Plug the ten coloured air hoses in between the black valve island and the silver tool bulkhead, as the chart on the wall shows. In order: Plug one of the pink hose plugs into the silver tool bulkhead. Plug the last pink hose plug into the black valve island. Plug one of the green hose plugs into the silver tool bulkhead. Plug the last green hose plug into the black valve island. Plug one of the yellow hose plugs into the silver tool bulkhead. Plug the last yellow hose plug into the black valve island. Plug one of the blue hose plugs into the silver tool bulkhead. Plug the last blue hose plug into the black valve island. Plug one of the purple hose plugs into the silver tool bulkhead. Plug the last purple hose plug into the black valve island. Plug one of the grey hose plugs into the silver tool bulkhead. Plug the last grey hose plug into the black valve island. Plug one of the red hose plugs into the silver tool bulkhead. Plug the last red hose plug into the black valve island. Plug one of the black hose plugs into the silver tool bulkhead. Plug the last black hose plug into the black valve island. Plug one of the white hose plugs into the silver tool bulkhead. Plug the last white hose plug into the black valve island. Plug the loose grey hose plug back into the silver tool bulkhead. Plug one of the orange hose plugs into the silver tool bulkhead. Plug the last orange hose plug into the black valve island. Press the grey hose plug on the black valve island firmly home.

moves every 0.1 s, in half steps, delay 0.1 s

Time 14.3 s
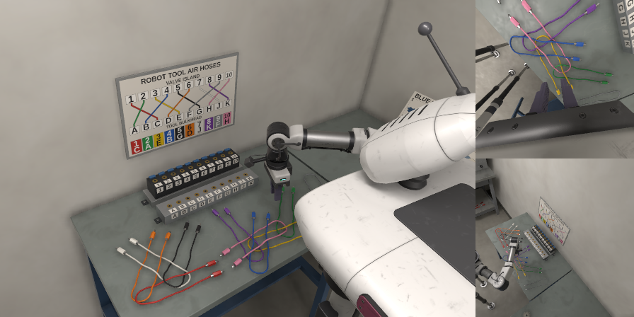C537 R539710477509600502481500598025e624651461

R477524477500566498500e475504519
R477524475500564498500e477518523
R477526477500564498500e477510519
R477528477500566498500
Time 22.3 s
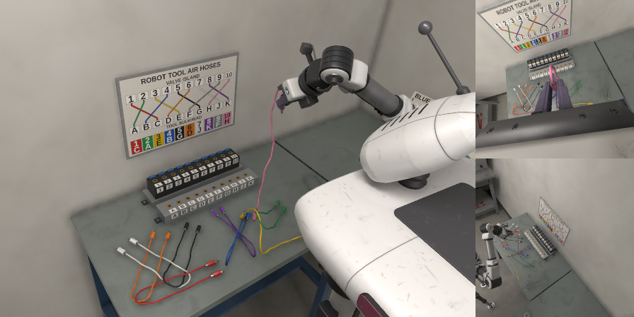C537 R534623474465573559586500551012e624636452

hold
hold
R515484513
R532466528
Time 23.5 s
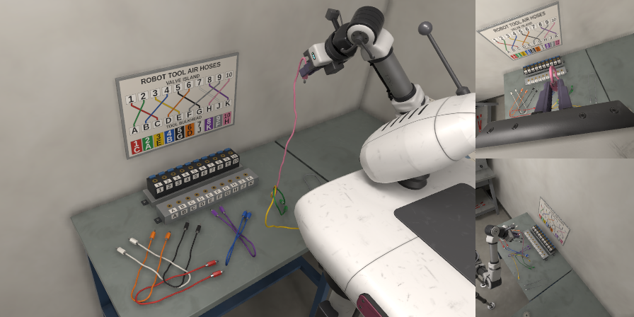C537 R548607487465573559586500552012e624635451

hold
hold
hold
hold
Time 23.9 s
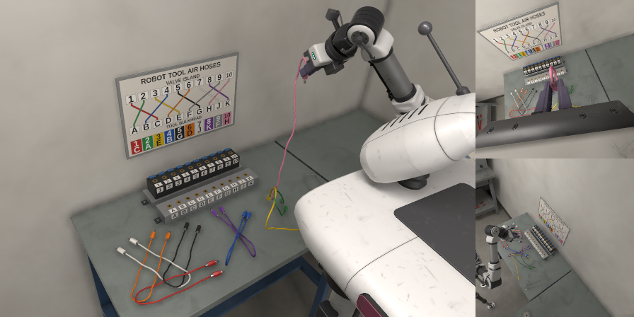C537 R548607487465573559586500551012e624636451

hold
hold
hold
R500500500
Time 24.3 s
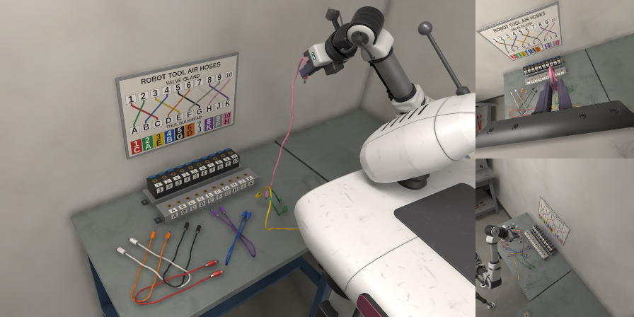C537 R548607487465573559586500551012e624636451

hold
hold
hold
hold
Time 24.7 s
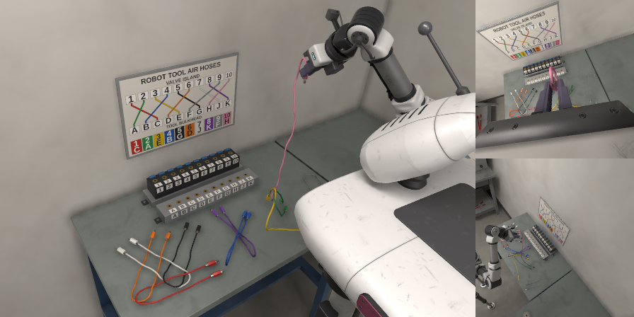C537 R548607487465573559586500551012e624636451

hold
hold
hold
hold
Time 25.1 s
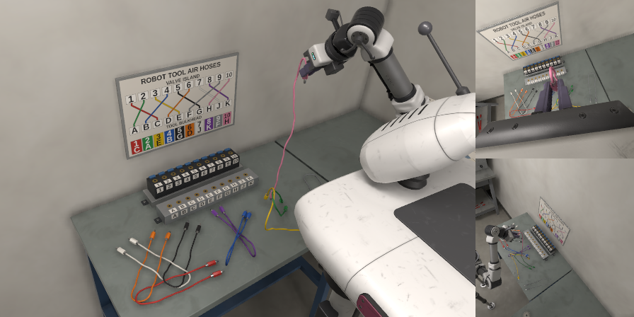C537 R548607487465573559586500551012e624636451

hold
hold
hold
hold
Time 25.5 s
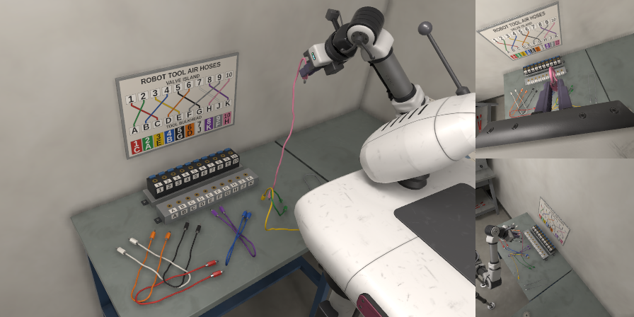C537 R548607487465573559586500551012e624636451

hold
hold
hold
hold
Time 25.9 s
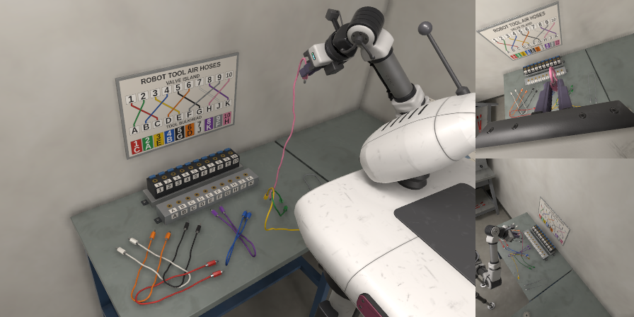C537 R548607487465573559586500551012e624636451

hold
hold
hold
R506490528
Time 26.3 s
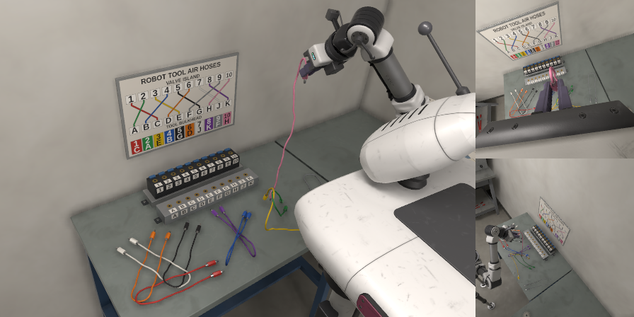C537 R548607487465573559586500551012e624636451

R511480559
R515470593
R518466611
R518468603
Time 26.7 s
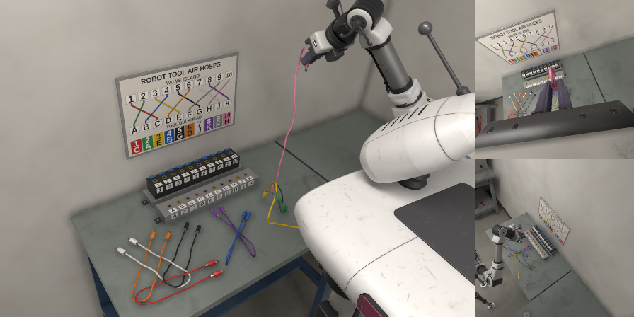C537 R551602502465573558586500552012e621634453

R514474577
R508484542
R503494514
hold
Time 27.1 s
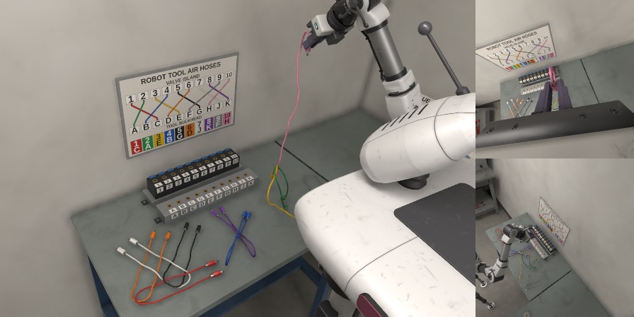C537 R553598515465573558586500551012e615631454

hold
hold
hold
hold
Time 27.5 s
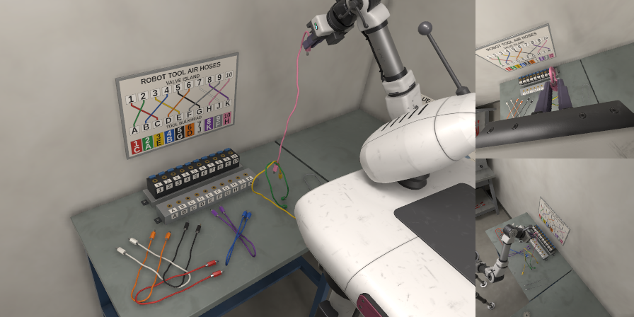C537 R553598515465573559586500551012e616631454

hold
hold
hold
hold
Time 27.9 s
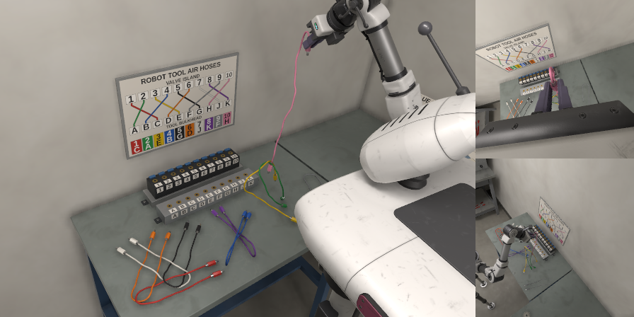C537 R553598515465573559586500551012e616631454

hold
hold
hold
hold
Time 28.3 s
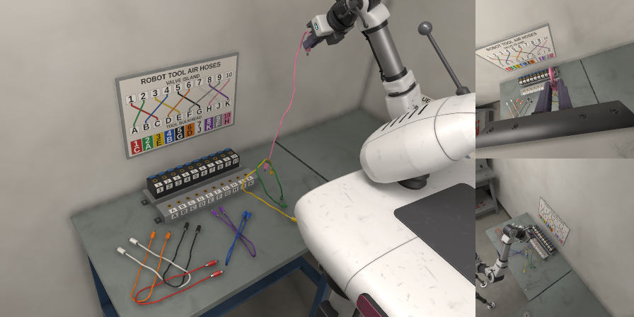C537 R553598515465573559586500551012e616631454

hold
hold
hold
hold
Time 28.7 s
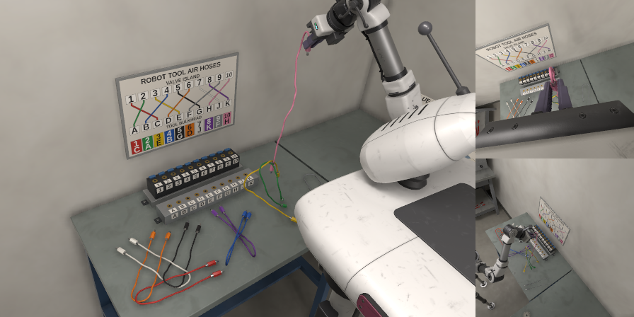C537 R553598515465573559586500551012e616631454

hold
hold
hold
hold
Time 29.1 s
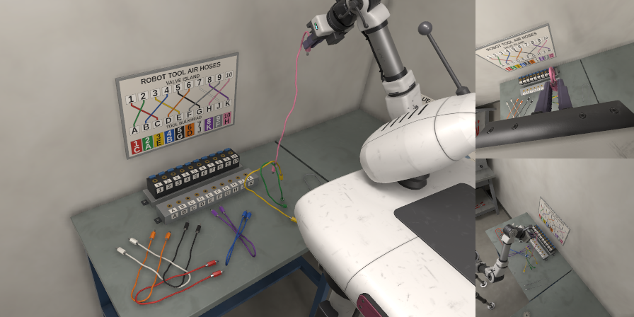C537 R553598515465573559586500551012e616631454

hold
hold
hold
hold
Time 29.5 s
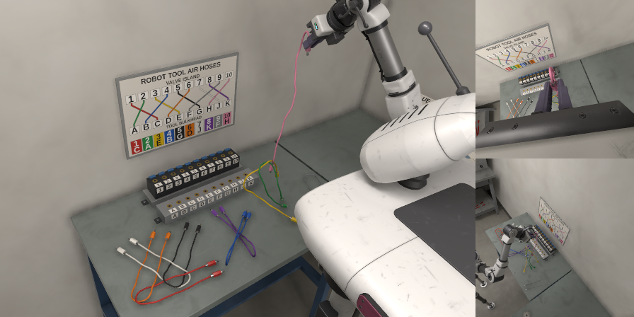C537 R553598515465573559586500551012e616631454

hold
R500576502e539560518
R500630502e561596525
R502540504e519530509
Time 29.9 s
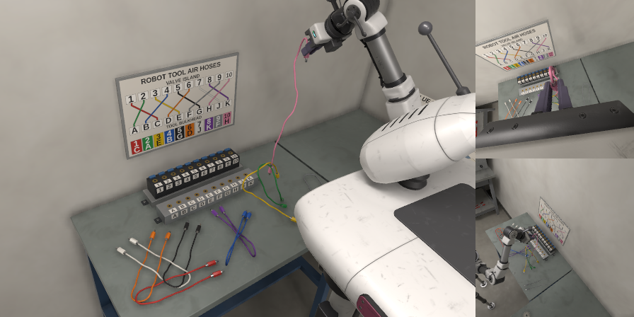C537 R553608515465573559586499551012e618635456

R500422498e457442490
R495470490
R498576496
R505530510
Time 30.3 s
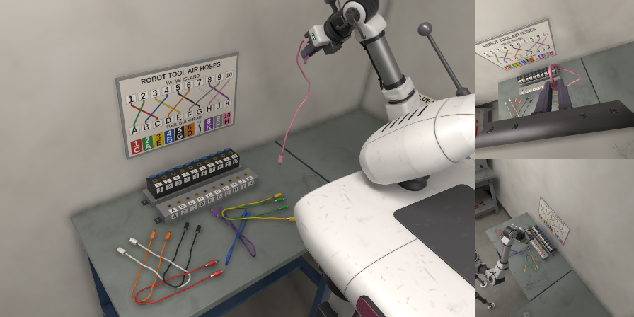C537 R552608514465573559586499551012e619636456

R502412504
R495392488
hold
R502498506
